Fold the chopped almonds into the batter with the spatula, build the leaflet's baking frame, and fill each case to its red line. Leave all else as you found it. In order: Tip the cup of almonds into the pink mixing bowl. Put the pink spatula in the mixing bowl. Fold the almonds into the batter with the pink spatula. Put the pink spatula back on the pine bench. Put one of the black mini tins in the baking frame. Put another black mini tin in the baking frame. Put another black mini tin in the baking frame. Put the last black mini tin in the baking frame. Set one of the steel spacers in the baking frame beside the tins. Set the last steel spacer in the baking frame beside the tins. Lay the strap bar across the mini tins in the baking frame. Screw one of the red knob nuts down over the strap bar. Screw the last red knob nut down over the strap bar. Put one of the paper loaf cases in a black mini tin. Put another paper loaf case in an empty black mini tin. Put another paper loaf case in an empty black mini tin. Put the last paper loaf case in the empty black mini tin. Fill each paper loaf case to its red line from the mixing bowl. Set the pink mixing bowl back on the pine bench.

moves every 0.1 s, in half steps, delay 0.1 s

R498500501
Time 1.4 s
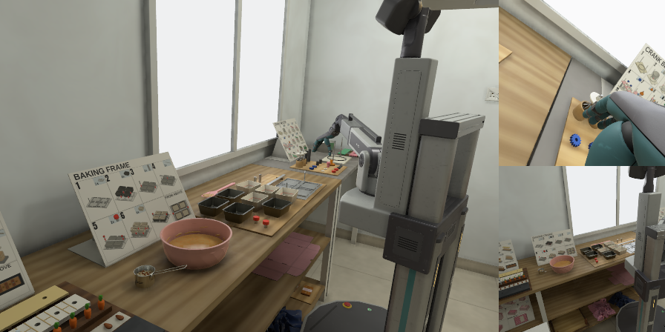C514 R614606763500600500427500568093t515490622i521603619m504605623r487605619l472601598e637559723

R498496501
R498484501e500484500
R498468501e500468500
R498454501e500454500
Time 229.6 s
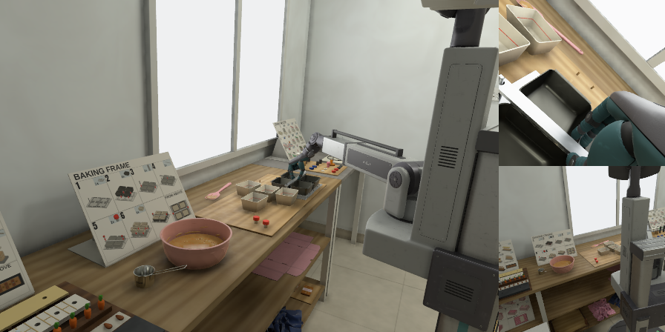C514 R564623681506600502410505543015t515531622i524562623m507561623r492529566l484531557e596572648

R500468500t500494500i500508500m500508500r500500505l499500505
R498468501t500495500i500506500r499502509l500499508
R498476501t500497500r499502508l500500509
R498486501r499502506l499501508
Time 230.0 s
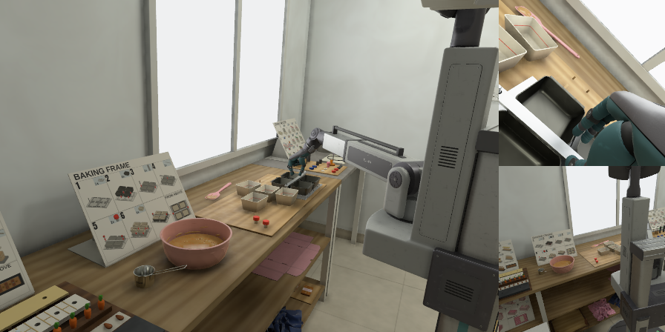C514 R565618681506600502410505543027t515527622i524568623m507568623r492529571l483531561e596567648

Rl500501503
R501498502r500501502l500501502
Rl500501502
R498500501
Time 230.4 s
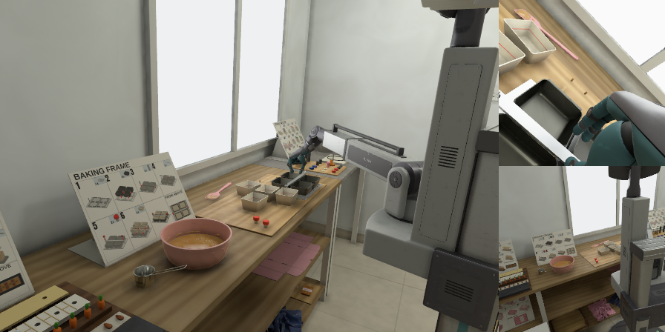C514 R565616681506600502410505543029t515526622i524569623m507569623r491531577l483531568e596566648

R498500501l500501502
R498492501e498492501
R500476500e501476502
R500462500e498460501
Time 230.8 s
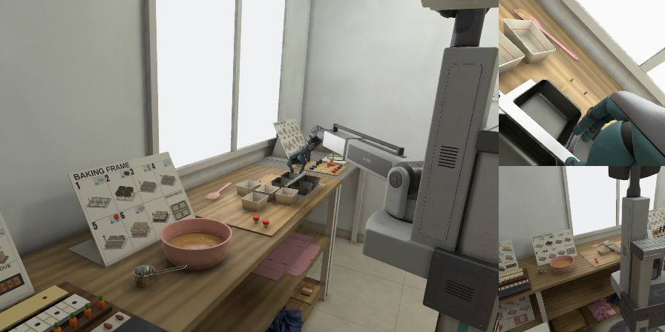C514 R564615681506600502410505543029t515526622i524569623m507569623r491531579l482532570e596565648

R500452500l500500501e499452503
R498444501e499444503
R498440501e499442503
R498448501e499448503
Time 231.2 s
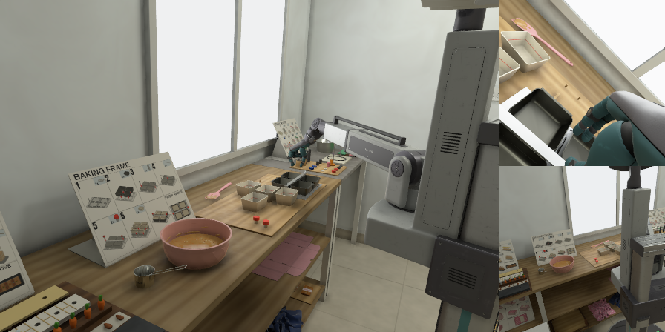C514 R564603681506600502410505543029t515526622i524569623m507569623r491532579l482532570e596551648

R500456500e499454503
R500464500e499462503
R499476503e499474503
hold
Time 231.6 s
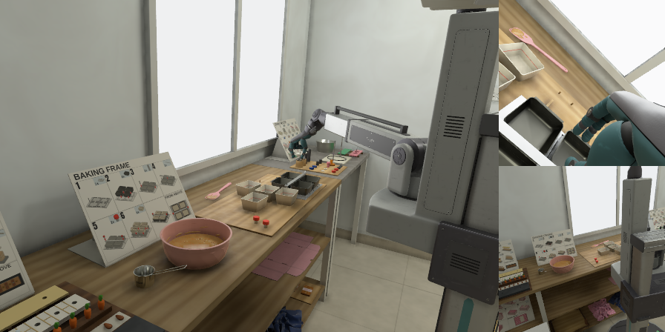C514 R565594680506600502410505543029t515526622i524569623m507569623r491532579l482532570e596543648

hold
hold
R500498500
hold
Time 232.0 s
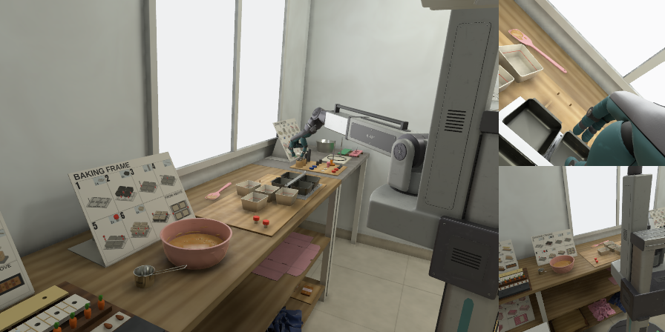C514 R564593681506600502410505543029t515526622i524569623m507569623r491532579l482532570e596543648

B500498500
B499491500
B497481500
B496469500
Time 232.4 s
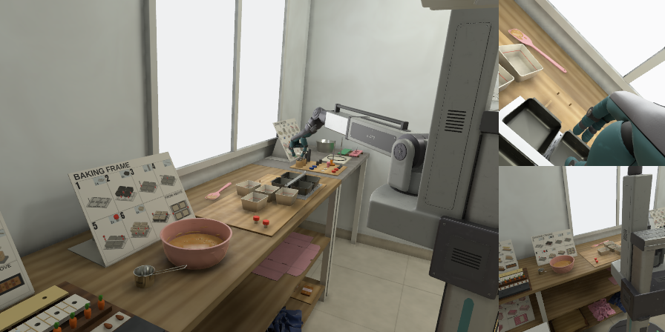C514 R566593682507600502410505543029t515526622i524569623m507569623r491532579l482532570e599543650

B495459501
B494451501
B493445500
B493442500
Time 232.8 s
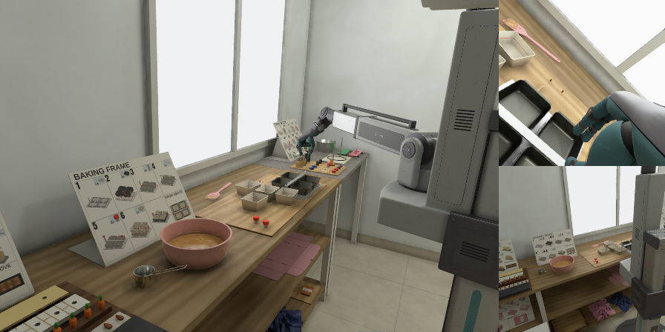C514 R580593694506600502410505543029t515526622i524569623m507569623r491532579l482532570e614543663

B492441501
R498500501 B492442501
B493446500
B494452500
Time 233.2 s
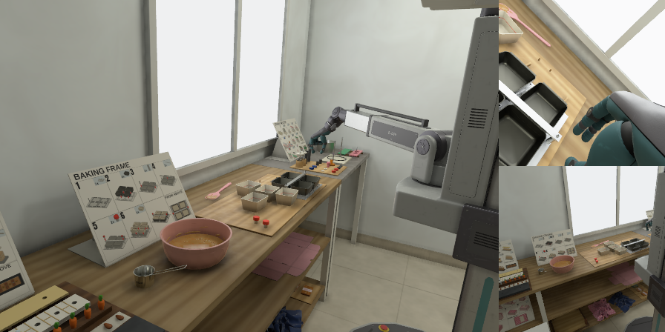C514 R600593710506600502410505543029t515526622i524569623m507569623r491532579l482532570e633543679

B495460501
B496470501
B498481500
hold
